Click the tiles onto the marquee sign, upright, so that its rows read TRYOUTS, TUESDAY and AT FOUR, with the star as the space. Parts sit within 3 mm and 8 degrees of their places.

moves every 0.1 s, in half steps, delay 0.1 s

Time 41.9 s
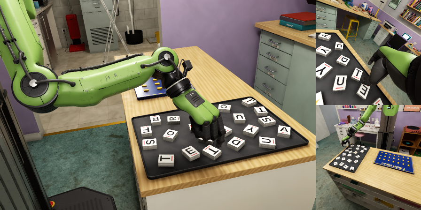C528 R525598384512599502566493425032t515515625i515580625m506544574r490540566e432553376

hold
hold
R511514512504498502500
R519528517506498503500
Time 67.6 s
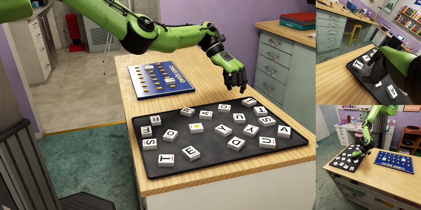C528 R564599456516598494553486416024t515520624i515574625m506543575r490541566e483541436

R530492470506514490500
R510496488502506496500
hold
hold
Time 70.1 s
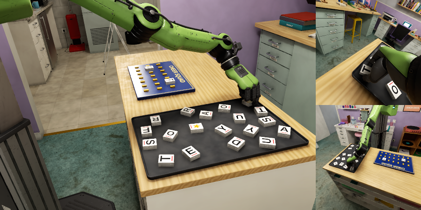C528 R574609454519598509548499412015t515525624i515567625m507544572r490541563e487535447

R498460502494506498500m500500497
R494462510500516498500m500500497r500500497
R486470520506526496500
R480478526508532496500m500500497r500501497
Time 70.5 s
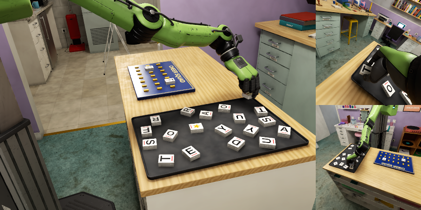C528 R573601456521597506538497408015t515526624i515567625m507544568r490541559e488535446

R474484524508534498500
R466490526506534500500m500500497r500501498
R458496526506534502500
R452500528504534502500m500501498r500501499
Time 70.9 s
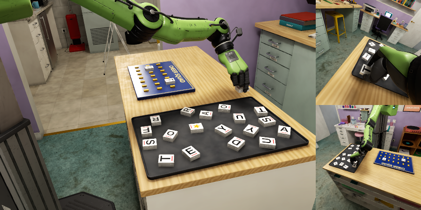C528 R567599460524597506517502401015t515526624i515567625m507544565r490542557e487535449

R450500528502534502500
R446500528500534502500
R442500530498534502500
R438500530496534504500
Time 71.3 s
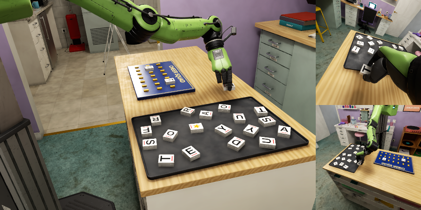C528 R556599466523597501491503400015t515526624i515567625m507545564r490543556e485537453

R436500530496534504500
R436496528494534502500
R442492524492532502500
R464492514494520502500
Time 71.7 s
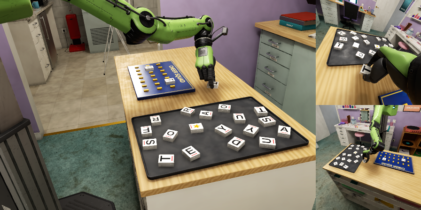C528 R543598472521597491466498406015t515526624i515567625m507545564r490543556e482539459

R488496504
R498500500
hold
hold
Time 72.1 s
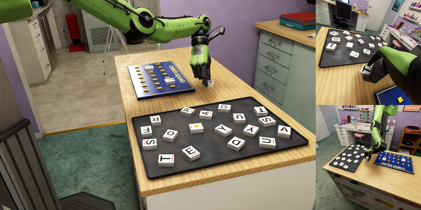C528 R540598473520597488461496408015t515526624i515567625m507545564r490543556e481539461

hold
hold
R500500500
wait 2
B500500503
B500500512
B500500526
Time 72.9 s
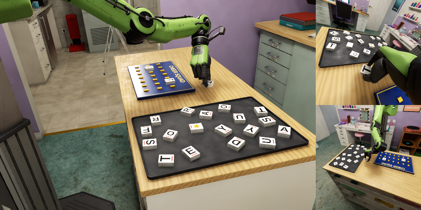C528 R540598473520597488461496408015t515526624i515567625m507545564r490543556e481539461

R498500504 B500500540
B500500552
R498500504500500500500 B500500561
B500500569
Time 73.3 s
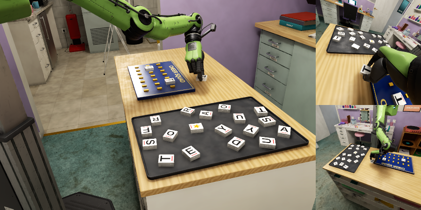C528 R535598491521597490471497404015t515526624i515567625m507545564r490543556e479539473

B500500573
R498498502 B500500576
B500500576
B500500573
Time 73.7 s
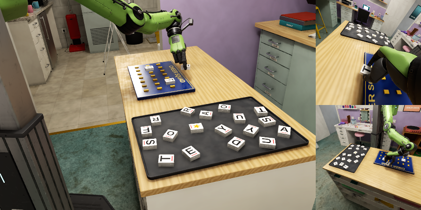C528 R518598530522597496495497400015t515526624i515567625m507545564r490543556e466539501

B500500567
R501500498 B500500560
B500500550
B500500538
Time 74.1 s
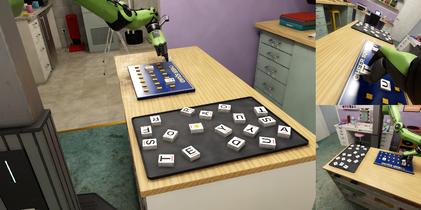C528 R501598554523597500513497401015t515526624i515567625m507545564r490543556e457539514

R503500499 B500500525
B499500512
R504500498
hold
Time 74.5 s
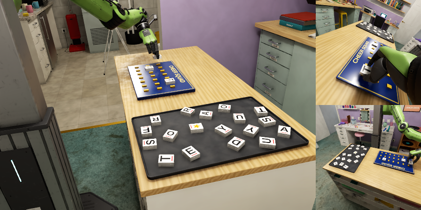C528 R491598564523597502521497402015t515526624i515567625m507545564r490543556e451539521

hold
hold
hold
hold
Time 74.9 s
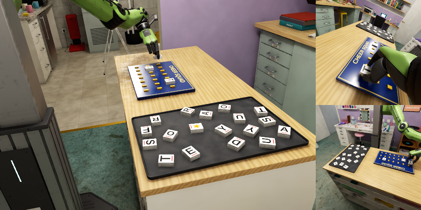C528 R492598564523597502521497402015t515526624i515567625m507545564r490543556e451539521

hold
R500516497504500498500
R500532497505502496500
R500532497504502498500
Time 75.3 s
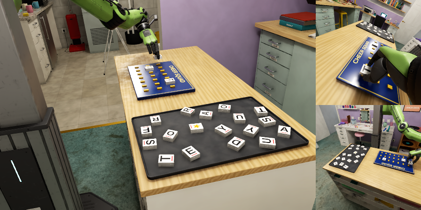C528 R492599564523597502521497402015t515526624i515567625m507545564r490543556e451540521

R500522500503500500500
R499516502502500501500
R500512500t502513497i502488497m500500499
R500510503502500501500t500504499i500496499
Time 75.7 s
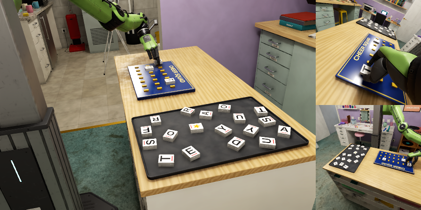C528 R492605563524597504520499402015t515526624i515567625m507545564r490543556e449540521

R500510500t500499500i500501500m500500501
R500506500t500498500i500502500m500500501
Rt500498500i500502500
R499500502499500502500
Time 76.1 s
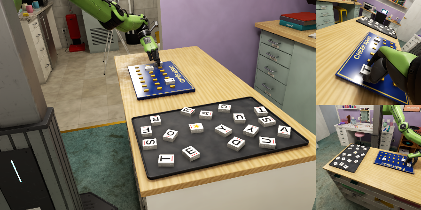C528 R492607564523597505520500402018t515524624i515569625m507545564r490543556e449540522

R499498502t500499500
R499486502498500499500t500499500m500499503r500499503
R499474502500500497500i500501500m500499505r500498504
R499476509501498498500r500499504
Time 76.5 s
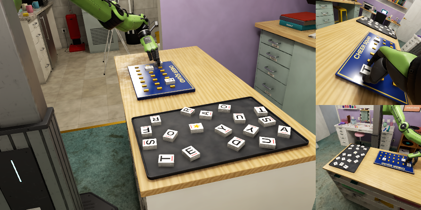C528 R492606564523597504520500402020t515523624i515571625m507544564r490542557e449540522

R494484518504498501500
R494494525509498501500m500500503r500500503
R493504527509498501500m500500504r500499504
R496516517506500502500m500500502r500499504
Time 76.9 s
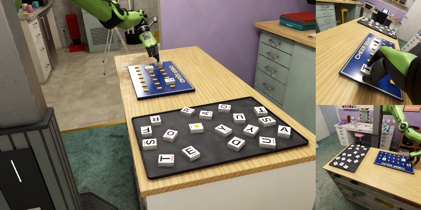C528 R491602567523597508521503402020t515522624i515572625m507543569r490541561e449539522

R499526504504500501500m500500502
R502532501503498502500m500500502
R502540501503498502500i500501501r500500501
R503540507i499503502
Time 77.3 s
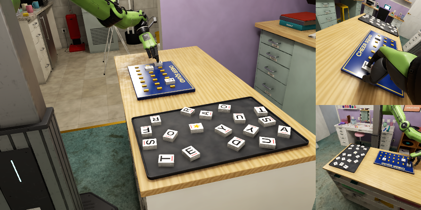C528 R491604569522597511521507403018t515522624i516569624m507543573r490540565e448537524

R501536508i499505502
R500520510499498502500i499506503
R499500512i499507503
R499476509498500499500i498508502
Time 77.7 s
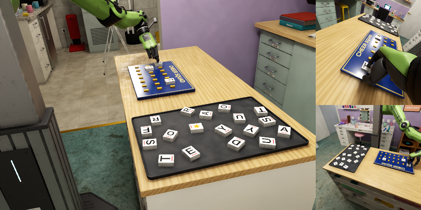C528 R491604569522597511522506403018t515522624i516568624m507543573r490540566e448538524

R499460504498500496500
R498464499i500500499
Ri501497499
hold
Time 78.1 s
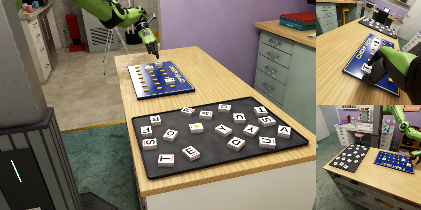C528 R490597569524597509522504403022t515522624i515574626m507543574r490540566e450539522

Ri500498500
Rm499500501
hold
R498498499 B500500497
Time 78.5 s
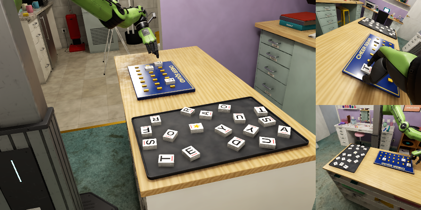C528 R491598570524597509522504403020t515522624i515572626m506543574r490540566e450539522

B500500489
B500500477
R503502500 B500500465
R504500498 B500500454
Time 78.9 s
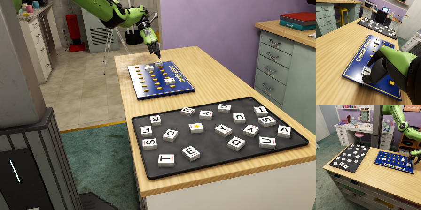C528 R494597566524597509519504402020t515522624i515572626m506543574r490540566e452539520

B500500445
R501498498500502500500 B500500437
B500500430
B500500425
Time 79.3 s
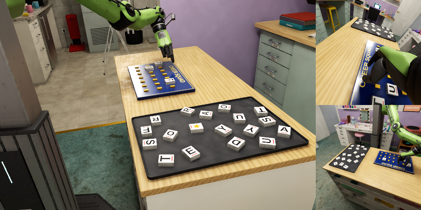C528 R513597545525597504503504400020t515522624i515572626m506543574r490540566e463538506

R501502498 B500500423
B500500422
B500500422
B500500424
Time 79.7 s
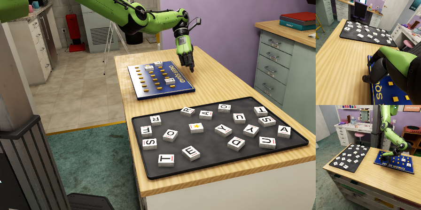C528 R532598510525597498480504402020t515522624i515572626m506543574r490540566e476538484

B500500430
B500500437
R498498502 B500500444
B500500453
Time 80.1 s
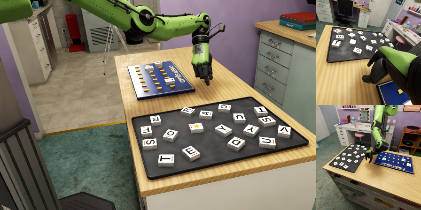C528 R543598474524597493459504409020t515522624i515572626m506543574r490540566e482538461

B500500464
R498500502 B500500476
B500500488
R499500504500498500500
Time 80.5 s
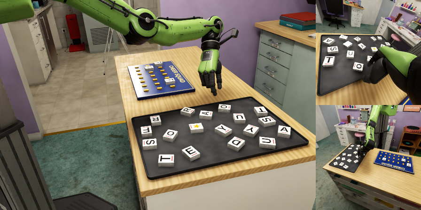C528 R546598455524597491449504414020t515522624i515572626m506543574r490540566e483538448

hold
hold
hold
R501500494500498500500t500499500i500501500
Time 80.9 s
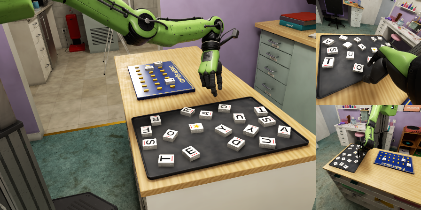C528 R545598454524597491449504414020t515522624i515572626m506543574r490540566e483539448

R510504468496488497500t500494500i500506500
R520508439493478493500
R523506428491474491500t500495500
R521502431489472491500
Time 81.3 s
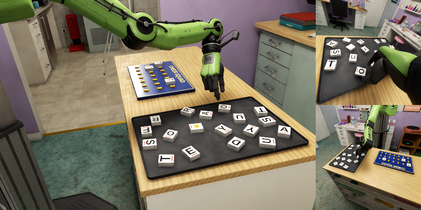C528 R548599448527596490457503410027t515518624i515577626m506543574r490540566e482541441

R516500439489472493500
R513498448487472496500
R510496454488472498500
R505496461488474500500
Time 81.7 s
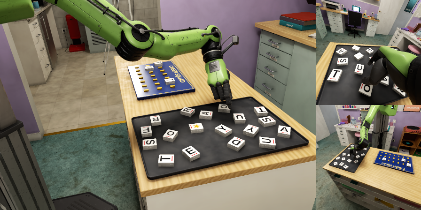C528 R552599433534593488479495402030t515516624i515578626m506543574r490540566e479544424

R503496475492484499500
R501498492
hold
R498500502500500500500
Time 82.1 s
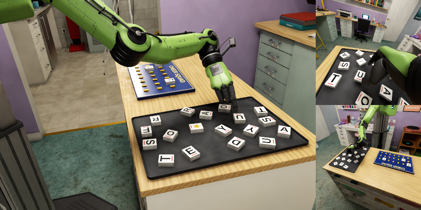C528 R553598429536593488489491401030t515516624i515578626m506543574r490540566e478544420

R500502502
R512514498504500501500
R524526497506500501500
R526530497508498501500
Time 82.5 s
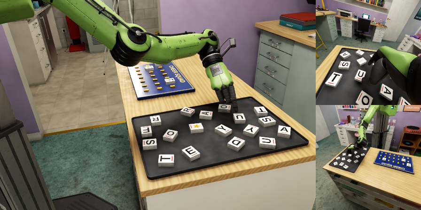C528 R555600429535593489489493401030t515516624i515578626m506543574r490540566e479544422

R518530500506498501500
R508530501506498501500
R502528500t500505500i500495500
R500524500504500499500t500506500
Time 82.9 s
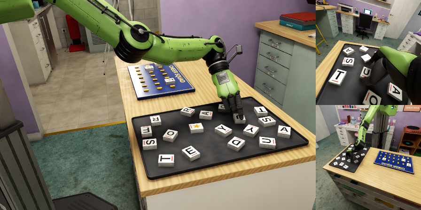C528 R558606429534594494490497401030t515516624i515578626m506543574r490540566e480544425

R500520500i500494500
R500510500502500500500t500504500i500494500
Rt501500500i500498499
Rt501506499i501492498m500500499r500500499
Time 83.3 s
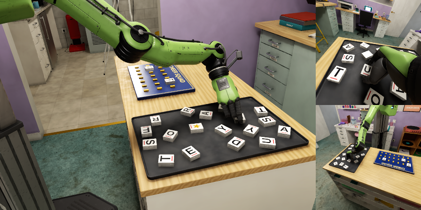C528 R558610429534594496490499400022t515521624i515573626m506543574r490540566e479544426

Rt501513497i501486497m501500497r500500497
R500492500498500500500t501518496i502484496
R500482500m500500497r500500497
R500470500496500501500t501517496i502483496m500500497r500500497
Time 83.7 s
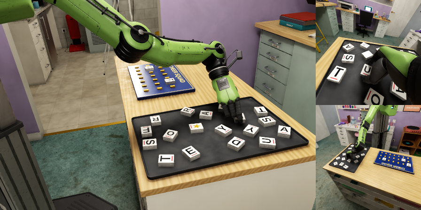C528 R558609429534594496490499400021t515522624i515572625m507543572r490540563e480544426

R499464504496498501500m500500497
R504468530500486500500m500500497r500501497
R510478557504470501500
R512478589509454505500m500500497r500501497
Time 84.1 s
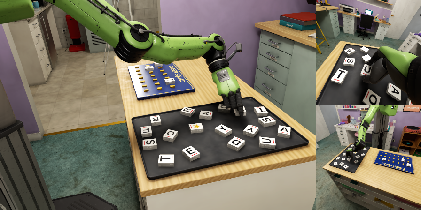C528 R558603431534594495494497400020t515522624i515571625m506543568r490541560e480543424

R509476614509442505500
R495480626509436505500m500500497r500501498
R479488626508436503500
R464496624506438503500
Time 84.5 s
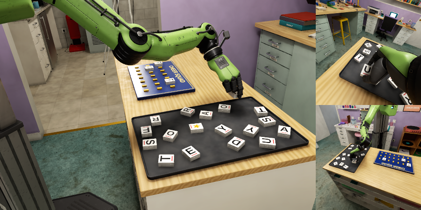C528 R559598454529595514534503406020t515522624i515571625m506543565r490542557e478546426

R454498621506438503500m500501498r500501499
R441500619504438501500
R432502612504440501500
R421502605504440499500
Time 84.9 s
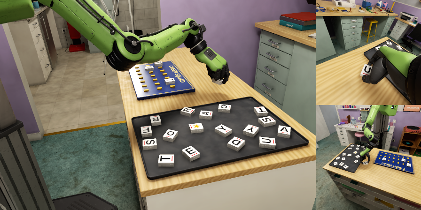C528 R549597480517594529572508431021t515522624i515571625m506544563r490543556e472552429

R413502601504440497500
R403504592501440496500
R398504584501440496500
R389506573499440494500
